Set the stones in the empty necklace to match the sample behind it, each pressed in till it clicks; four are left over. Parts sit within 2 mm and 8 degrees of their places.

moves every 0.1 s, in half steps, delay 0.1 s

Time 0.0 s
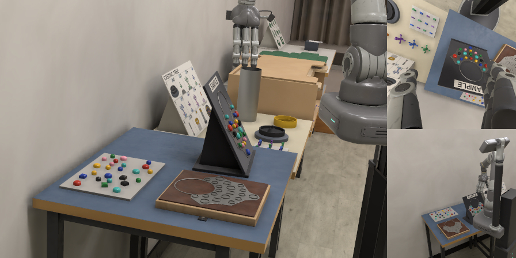C517 R544589749500600500506500400152t500408676i530590678m500590678r470590678e616482693

hold
B501500495
B502500482
B503500465
R502500502 B505500451
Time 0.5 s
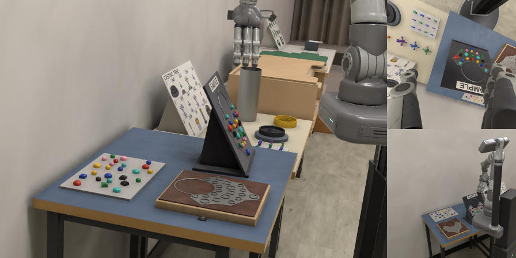C517 R547588753500600500503500400152t500408676i530590678m500590678r470590678e617482694

R503500504 B506500440
B506500435
B506500436
B506500442
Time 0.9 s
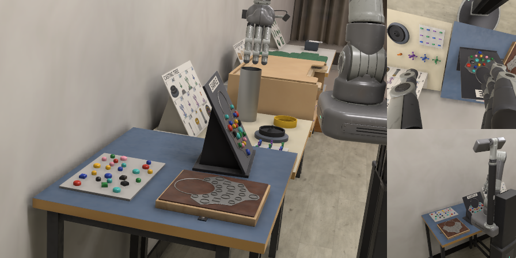C517 R561589769500600500484500401152t500408676i530590678m500590678r470590678e619482698

B505500453
B503500468
R499500498 B502500485
R498500496
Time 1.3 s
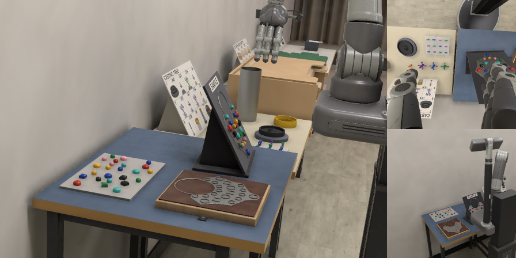C517 R573589779500600500472500404152t500408676i530590678m500590678r470590678e622482701

hold
hold
hold
hold
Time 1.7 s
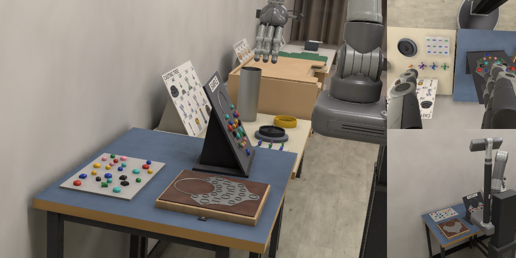C517 R573589778500600500472500404152t500408676i530590678m500590678r470590678e622482701

Ri500504498r500504498
Ri500515493r500515493
Ri500524487r500524487
Ri500527483r500527483
Ri500520485r500520485
